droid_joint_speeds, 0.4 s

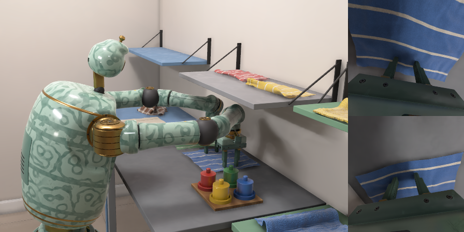R joints 109 12 -93 57 -121 105 105, 672 -89 793, 0 2 -100, -100 5 0, 42. L joints 110 9 -95 53 126 -104 -16, 678 86 793, 0 -1 -100, -100 4 0, 42. Torso joints 142. Base. Camera -149 -1397 1408, 38 89 -26, 92 -39 1

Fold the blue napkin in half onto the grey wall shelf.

[0.00, 0.00, 0.00, 0.01, -0.01, 0.00, 0.01, 0.73, 0.00, 0.00, 0.00, 0.00, 0.00, -0.01, -0.01, 0.73, 0.000, 0.000, 0.000, 0.000]
